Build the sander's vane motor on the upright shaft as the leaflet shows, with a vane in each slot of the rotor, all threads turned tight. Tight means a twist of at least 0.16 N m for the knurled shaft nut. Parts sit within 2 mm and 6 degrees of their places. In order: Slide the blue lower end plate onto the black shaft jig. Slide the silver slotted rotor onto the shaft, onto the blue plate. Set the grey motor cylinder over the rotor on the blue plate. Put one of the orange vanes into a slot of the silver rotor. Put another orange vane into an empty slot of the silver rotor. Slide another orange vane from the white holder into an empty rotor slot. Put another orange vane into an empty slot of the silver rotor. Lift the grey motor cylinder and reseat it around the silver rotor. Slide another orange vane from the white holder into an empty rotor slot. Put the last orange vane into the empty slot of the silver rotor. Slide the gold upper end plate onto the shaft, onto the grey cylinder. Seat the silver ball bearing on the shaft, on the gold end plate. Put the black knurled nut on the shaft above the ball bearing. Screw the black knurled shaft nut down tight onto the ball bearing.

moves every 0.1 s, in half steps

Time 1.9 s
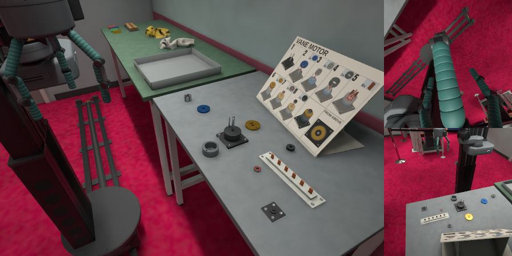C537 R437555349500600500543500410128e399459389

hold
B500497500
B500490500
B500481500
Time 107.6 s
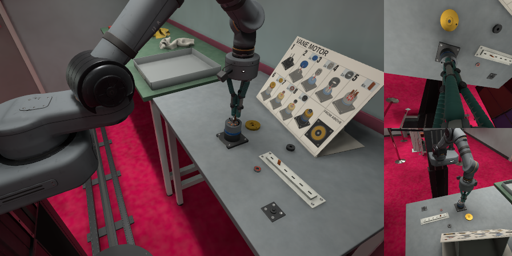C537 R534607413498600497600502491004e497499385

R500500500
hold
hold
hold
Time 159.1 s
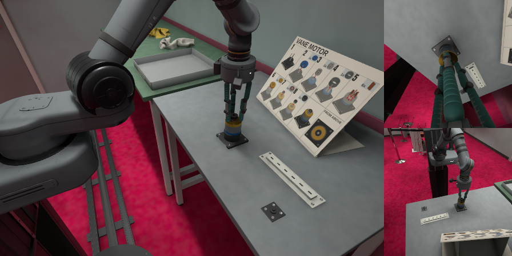C537 R531606409500600500577500563035e495495381

R500500500500390500500
R500500500500392500500
R502500502500408500500
R502500500500430500500
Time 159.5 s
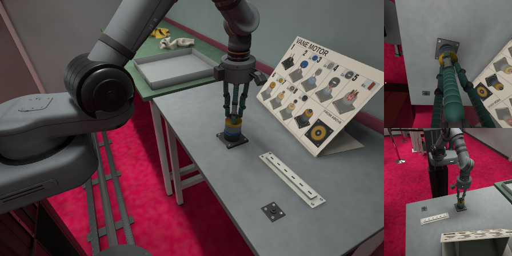C537 R531607409500600500511500599035e495496380

R500500500500458500500
hold
hold
R500500500500500500482
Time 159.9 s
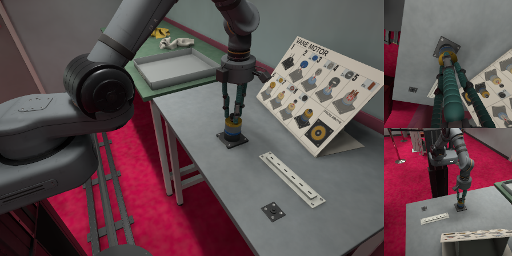C537 R531606409500600500492500600035e495496379

hold
hold
hold
hold
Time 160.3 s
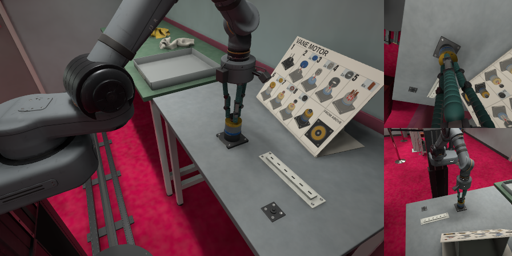C537 R531607409500600500491500600026e495496379

hold
R500500500500502500500
R500500500500522500500
R500500500500546500500
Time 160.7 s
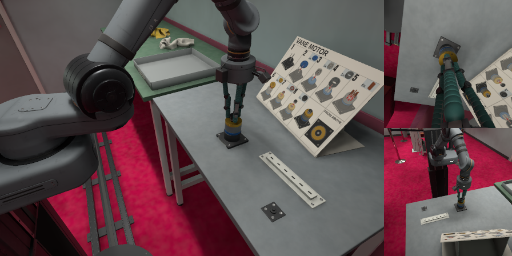C537 R531607409500600500498500600026e495496379

R500500500500574500500
R500500500500596500500
R500500500500606500500
R500500500500608500500
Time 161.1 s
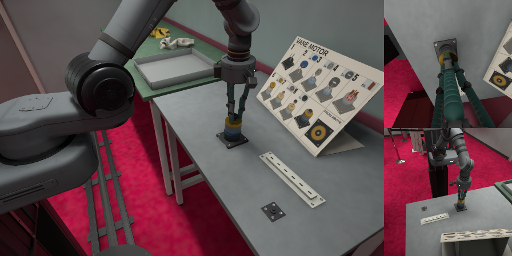C537 R531607409500600500552500586026e495495380

R500500500500610500500
R500500500500610500500
R500500500500610500500
R500500500500608500500
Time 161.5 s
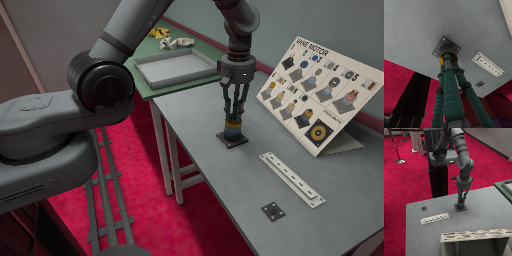C537 R531607409500600500599500510026e495495382

R500500500500608500500
R500500500500610500500
R500500500500610500500
R500500500500608500500
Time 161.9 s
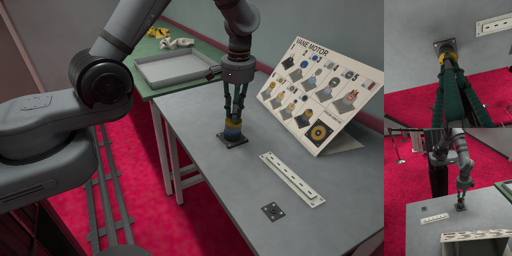C537 R531607409500600500575500434026e494494383

R500500500500608500500
R500500500500610500500
R500500500500610500500
R500500500500608500500
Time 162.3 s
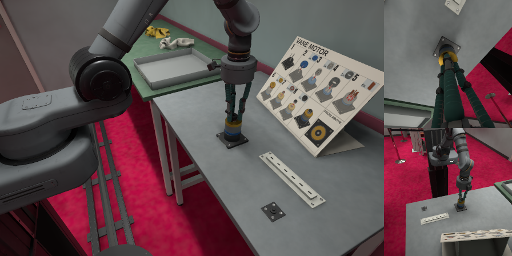C537 R531607409500600500503500400026e493494385

R500500500500608500500
R500500500500610500500
R500500500500610500500
R500500500500608500500
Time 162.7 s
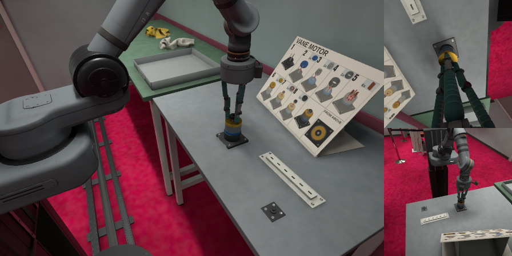C537 R531607409501600500429501430026e492494387

R500500500500608500500
R500500500500610500500
R500500500500610500500
R500500500500608500500
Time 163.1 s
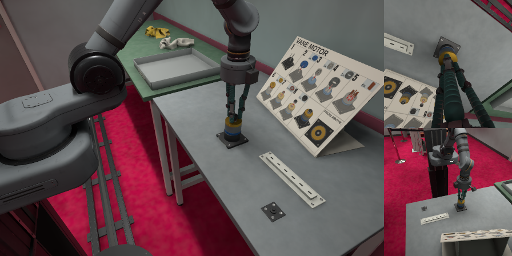C537 R531607409501600500400501505026e491494388

R500500500500608500500
R500500500500608500500
R500500500500594500500
R500500500500572500500
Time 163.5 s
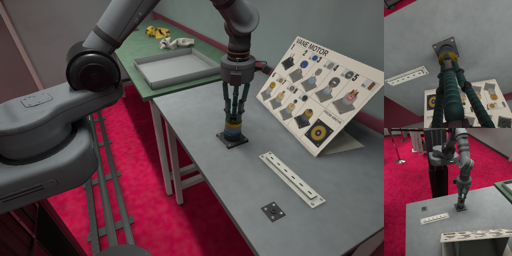C537 R531607409500600500432500573026e490495390

R500500500500542500500
hold
hold
R500500500502500500510
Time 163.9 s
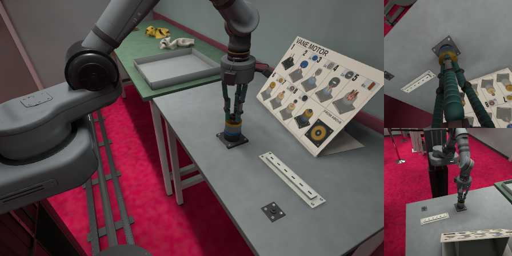C537 R531607409500600500447500585026e489495390

R500500500502500500509
R500500500500500500500
hold
R500500502500498500500
